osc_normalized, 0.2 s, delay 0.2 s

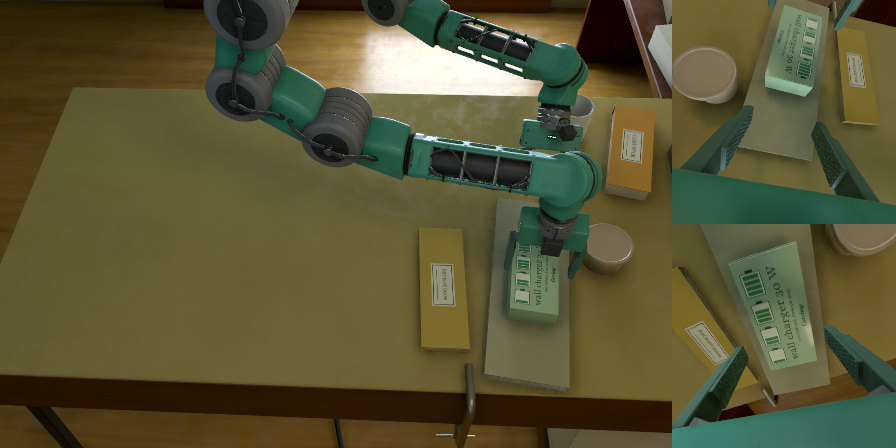R 482 -137 114, 1 0 -100, 97 26 1, 104. L 433 48 104, 17 -62 -76, -97 -26 0, 78. Base. Camera 499 -966 1213, -29 54 -79, 90 44 -2

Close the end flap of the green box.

[0.003, 0.000, 0.045, 0.000, 0.000, 0.000, -1.00, 0.000, 0.000, 0.000, 0.000, 0.000, 0.000, -1.00, 0.000, 0.000, 0.000]
